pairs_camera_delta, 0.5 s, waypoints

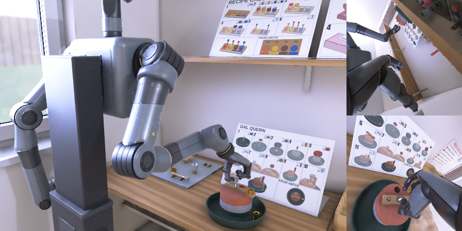R 241 247 1058, 2 97 23, 96 -8 27, 10, tips 17 27 107, 26 65 109, 6 44 74, -13 40 66. L -373 220 1260, 33 -52 79, -89 12 45, 96, tips 17 13 122, 29 -106 123, 6 -107 125, -18 -107 121. Base. Camera 614, 0 -97 -23

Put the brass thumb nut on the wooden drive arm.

R: position x=-4 y=-18 z=+0 rotation rx=+0.5 ry=-0.2 rz=-0.6 grip=-1 thumb thumb_x=+0 thumb_y=+0 thumb_z=+0 index index_x=+0 index_y=+1 index_z=+0 middle middle_x=+0 middle_y=+1 middle_z=-1 ring ring_x=+0 ring_y=+0 ring_z=+0 | L: position x=+0 y=+0 z=+0 index index_x=+0 index_y=+0 index_z=+0 middle middle_x=+0 middle_y=+0 middle_z=+0 | base forward=+0 left=+0 turn_left=+0.0
